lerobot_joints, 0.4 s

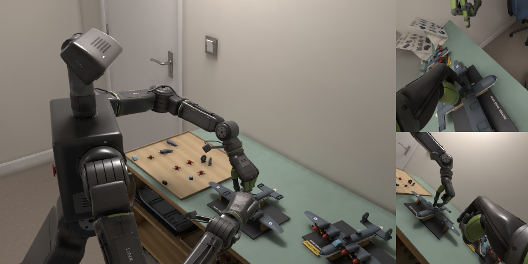R joints 3 51 -19 125 65 -25 -14, 440 -135 158, 45 47 -76, 55 53 65, 0, tips 21 44 80, 18 48 124, 6 44 74, -10 40 66, -22 38 59. L joints 78 32 -92 88 93 -46 -22, 509 37 95, 0 -1 -100, -31 95 -1, 5, tips 15 -32 124, 16 -59 125, 7 -45 64, -10 -42 58, -22 -41 52. Torso joints 460. Base. Camera -28 -1123 969, 28 85 -45, 95 -31 1
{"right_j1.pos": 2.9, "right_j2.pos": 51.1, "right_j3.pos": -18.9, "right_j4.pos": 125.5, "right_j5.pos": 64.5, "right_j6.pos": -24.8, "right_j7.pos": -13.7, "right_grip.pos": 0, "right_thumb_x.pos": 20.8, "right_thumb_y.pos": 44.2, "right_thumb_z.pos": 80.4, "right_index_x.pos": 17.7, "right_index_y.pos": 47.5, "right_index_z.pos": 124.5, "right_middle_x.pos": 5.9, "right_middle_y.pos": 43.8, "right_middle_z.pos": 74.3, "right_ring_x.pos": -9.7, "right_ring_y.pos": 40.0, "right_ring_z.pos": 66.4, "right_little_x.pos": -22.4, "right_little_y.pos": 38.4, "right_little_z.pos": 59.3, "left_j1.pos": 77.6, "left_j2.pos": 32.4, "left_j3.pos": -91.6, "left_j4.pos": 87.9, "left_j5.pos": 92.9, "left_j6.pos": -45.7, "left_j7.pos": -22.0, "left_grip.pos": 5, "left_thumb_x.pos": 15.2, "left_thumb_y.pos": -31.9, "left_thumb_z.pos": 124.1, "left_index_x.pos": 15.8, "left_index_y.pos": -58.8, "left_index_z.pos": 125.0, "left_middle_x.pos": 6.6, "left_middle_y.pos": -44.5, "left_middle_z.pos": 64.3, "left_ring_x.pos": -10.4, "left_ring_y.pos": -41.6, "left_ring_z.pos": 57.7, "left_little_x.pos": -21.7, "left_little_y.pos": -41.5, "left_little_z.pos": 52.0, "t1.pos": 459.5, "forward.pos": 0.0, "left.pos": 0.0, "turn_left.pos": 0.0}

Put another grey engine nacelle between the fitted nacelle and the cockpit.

{"right_j1.pos": 2.9, "right_j2.pos": 51.1, "right_j3.pos": -18.8, "right_j4.pos": 125.6, "right_j5.pos": 64.4, "right_j6.pos": -24.9, "right_j7.pos": -13.6, "right_grip.pos": 0, "right_thumb_x.pos": 20.7, "right_thumb_y.pos": 44.3, "right_thumb_z.pos": 80.5, "right_index_x.pos": 17.1, "right_index_y.pos": 47.4, "right_index_z.pos": 124.6, "right_middle_x.pos": 6.1, "right_middle_y.pos": 43.9, "right_middle_z.pos": 75.1, "right_ring_x.pos": -9.7, "right_ring_y.pos": 40.0, "right_ring_z.pos": 66.3, "right_little_x.pos": -22.4, "right_little_y.pos": 38.4, "right_little_z.pos": 59.2, "left_j1.pos": 76.8, "left_j2.pos": 25.6, "left_j3.pos": -92.5, "left_j4.pos": 83.1, "left_j5.pos": 87.7, "left_j6.pos": -43.8, "left_j7.pos": -15.1, "left_grip.pos": 0, "left_thumb_x.pos": 16.0, "left_thumb_y.pos": -38.5, "left_thumb_z.pos": 122.4, "left_index_x.pos": 16.3, "left_index_y.pos": -53.6, "left_index_z.pos": 123.7, "left_middle_x.pos": 6.6, "left_middle_y.pos": -44.4, "left_middle_z.pos": 64.8, "left_ring_x.pos": -10.6, "left_ring_y.pos": -41.8, "left_ring_z.pos": 57.6, "left_little_x.pos": -21.2, "left_little_y.pos": -41.0, "left_little_z.pos": 52.1, "t1.pos": 459.3, "forward.pos": 0.0, "left.pos": -0.1, "turn_left.pos": 0.0}
